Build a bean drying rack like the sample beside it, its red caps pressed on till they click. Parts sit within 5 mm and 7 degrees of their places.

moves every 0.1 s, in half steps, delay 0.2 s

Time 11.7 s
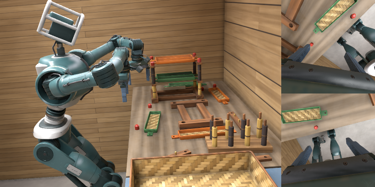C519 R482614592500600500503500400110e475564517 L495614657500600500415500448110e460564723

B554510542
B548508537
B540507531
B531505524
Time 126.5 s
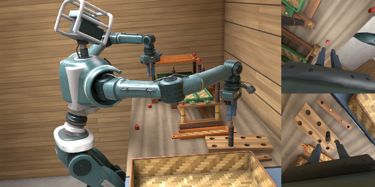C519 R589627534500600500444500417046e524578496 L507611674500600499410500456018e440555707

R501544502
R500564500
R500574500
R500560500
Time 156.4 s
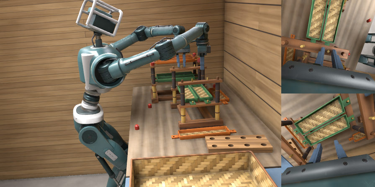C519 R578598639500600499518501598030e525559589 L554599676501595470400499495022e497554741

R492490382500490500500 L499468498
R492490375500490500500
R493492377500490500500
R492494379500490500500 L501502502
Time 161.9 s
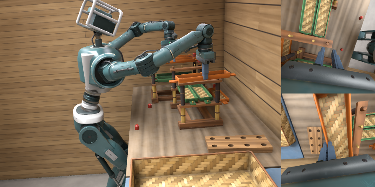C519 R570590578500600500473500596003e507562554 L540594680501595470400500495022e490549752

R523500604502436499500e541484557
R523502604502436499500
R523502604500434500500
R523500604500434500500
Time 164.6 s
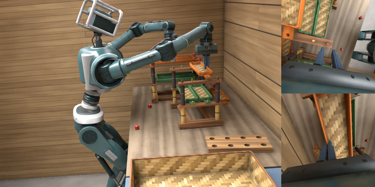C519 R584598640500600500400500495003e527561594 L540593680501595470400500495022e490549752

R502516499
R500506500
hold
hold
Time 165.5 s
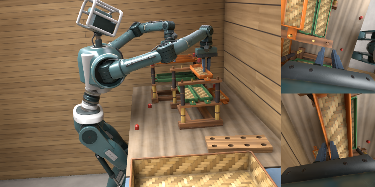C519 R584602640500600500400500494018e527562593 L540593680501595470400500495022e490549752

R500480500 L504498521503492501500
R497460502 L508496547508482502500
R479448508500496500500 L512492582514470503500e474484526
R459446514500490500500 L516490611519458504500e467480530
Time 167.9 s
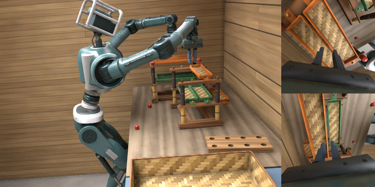C519 R566589646500600500402500479018e523556588 L547589729500600499424499435028e481544762

B497520468
B496524461
B496527455
B495530450
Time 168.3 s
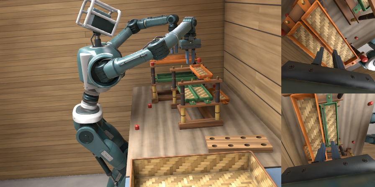C519 R561590642500600500401500487018e513556587 L550589726499600499419499442028e487544765

B495533446
B495535443
B495536441
B495537440
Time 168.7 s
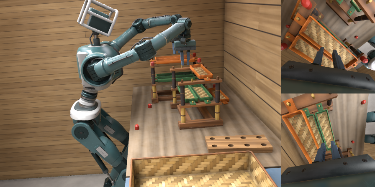C519 R552590635500600500400500503018e495556588 L554589719499600499410499455028e499544767

B495536441
L500500500 B495534443
B495533446
B496530450
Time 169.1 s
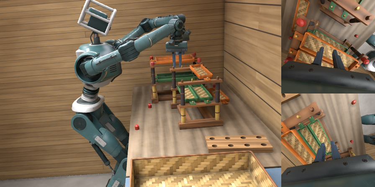C519 R540589628500600500402500521018e476556593 L557589711499600499404499473028e512544768

B496527456
B496523462
B497519468
B498514476
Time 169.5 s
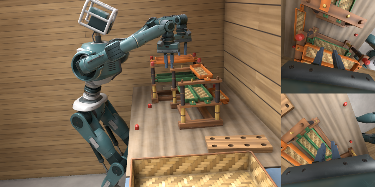C519 R530590624500600500406500535018e462556599 L559589704499600499401499487028e522544767

B498510485
B499505493
hold
hold
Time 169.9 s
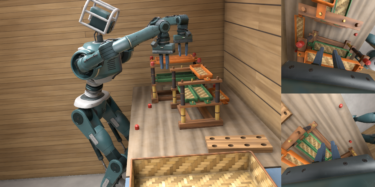C519 R525590623500600500409500541018e457556601 L560589701499600499400499494028e526544767

hold
hold
hold
R500506500e500506500 L500506500e500506500
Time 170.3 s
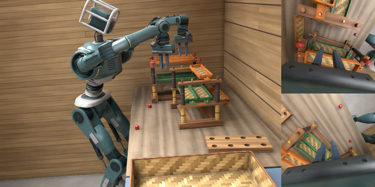C519 R525590623500600500409500541018e457556601 L560589700499600499400499494028e526544767

R500520500e500520500 L500520500e500520500
R500536500e500536500 L500536500e500536500
R500548500e499544498 L500548500e501544502
R500554500e498546497 L500554500e504546502
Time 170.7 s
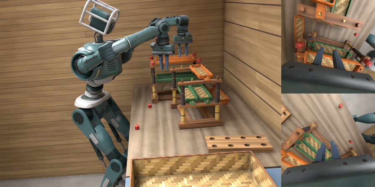C519 R525593623500600500409500541018e457561601 L560592701499600499400499494028e526549767

R500544500e499542498 L500544500e501542502
R500540500e500540500 L500540500e500540500
R500536500e500540500 L500538500e499540498
R500532500e501538502 L500532500e498538497
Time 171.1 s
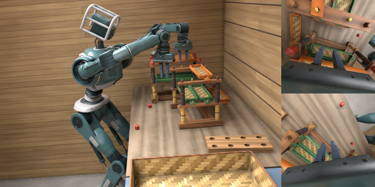C519 R525603623500600500409500542018e457570601 L560603701499600499400499494028e526558767

R500518500e502524503 L500516500e498526497
L500504500e499508498
hold
hold
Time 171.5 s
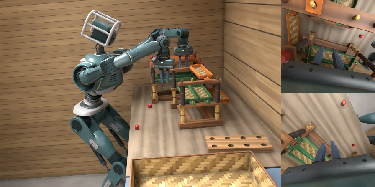C519 R525609623500600500409500541018e457576601 L560608701499600499400499494028e526564767

hold
L500498500
L503478501497500499500
L511454502493500500500
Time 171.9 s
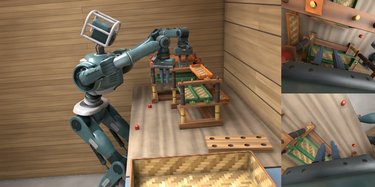C519 R525609623500600500409500541018e457576601 L560608701499600499400499494028e526563767

L536438512478500499500
L564434526463500497500
L587452544448500497500
L599474556440500495500e508542576
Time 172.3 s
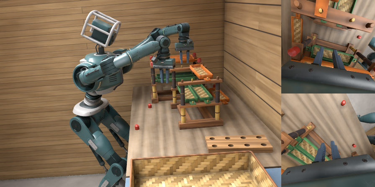C519 R525609623500600500409500541018e457576601 L565598702499599487400499494028e526563771

L606490563437500495500e510552567
L607500560439500494500e516562547
L601522554446500497500e518564522
L591544546456500497500
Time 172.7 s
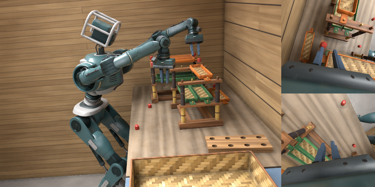C519 R525609623500600500409500541018e457576601 L587592715502584445400499494028e528575784

L575572536467500497500
L557596526482500497500
L538614519492498498500
L521624515
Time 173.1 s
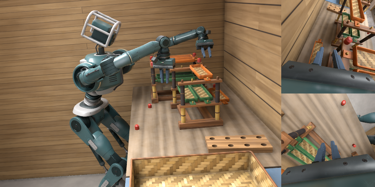C519 R525609623500600500409500541018e457576601 L606604724504563422400499495028e533589782

R500500500 L509620514e500552519
L500608512
L496580509
L497550507
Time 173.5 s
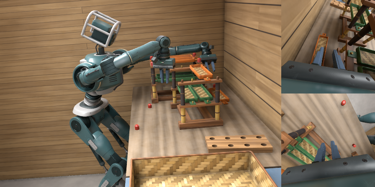C519 R525609623500600500409500541018e457576601 L610630728505561421400500494028e534601785

L498522501
hold
L500502500
hold
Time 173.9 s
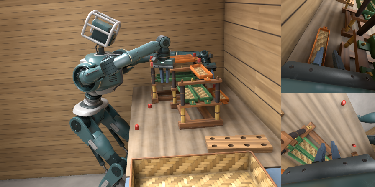C519 R525609623500600500409500541018e457576601 L610640729505561421400500494028e533605786

L500502500
L500514500
L500534500
L500556500
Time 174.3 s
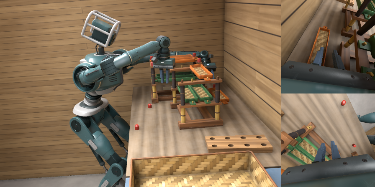C519 R525609623500600500409500541018e457576601 L610640729505561421400500494028e533605786

L502572499500502500500
L502570499
L500560500
L499542503
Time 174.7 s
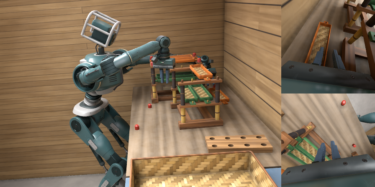C519 R525609623500600500409500541018e457576601 L610654729504561421400499494028e534612782

L500526500
L500512500
L500504500
hold
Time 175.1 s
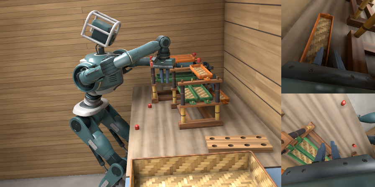C519 R525609623500600500409500541018e457576601 L610662729504561421400500494028e534616780

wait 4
L501498502
hold
hold
hold
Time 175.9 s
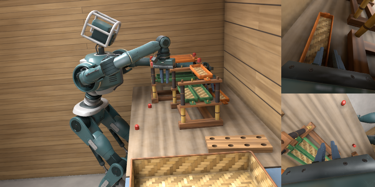C519 R525609623500600500409500541018e457576601 L610662729504561421400500494028e534616780

L500500500500500500472
hold
hold
hold
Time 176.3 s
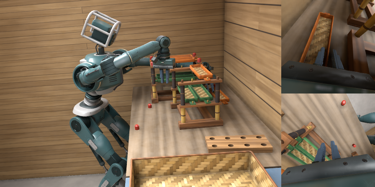C519 R525609623500600500409500541018e457576601 L610662729504561421400500494019e534616780

hold
hold
L500488500
L500466500
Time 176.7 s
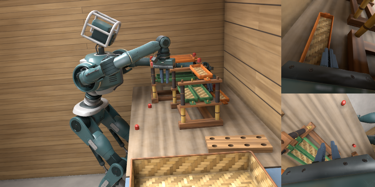C519 R525609623500600500409500541018e457576601 L610662729504561421400500494003e534616780

L502434499
L502400499
L502378499
L500372500
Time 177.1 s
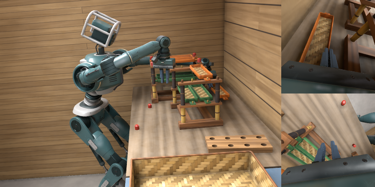C519 R525609623500600500409500541018e457576601 L610648729504562421400500494003e534609783

L497372499
L494372499
L489378498
L482388497e493444497
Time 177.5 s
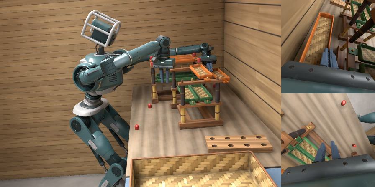C519 R525609623500600500409500541018e457576601 L610619729504562422400500494003e534597783

L480410498e489454505
L484438501
L491468501
L497488499
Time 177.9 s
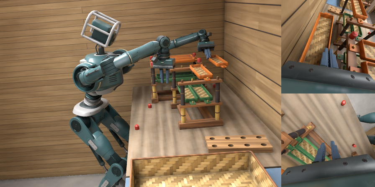C519 R525609623500600500409500541018e457576601 L606600729504562422400500495003e533587783

hold
hold
hold
R500496500 L500496500
R500488500e500486500 L500486500e499488503
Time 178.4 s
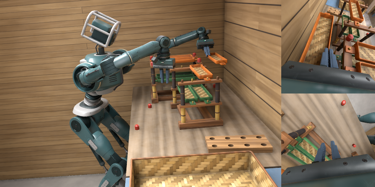C519 R525609623500600500409500541018e457576601 L605598729504562421400499495003e533587783

R500474500e499472498 L500474500e499472506
R500462500e500460500 L500462500e499460503
R500452500e501456502 L500452500e501456497
R500446500e502452503 L500446500e501452494
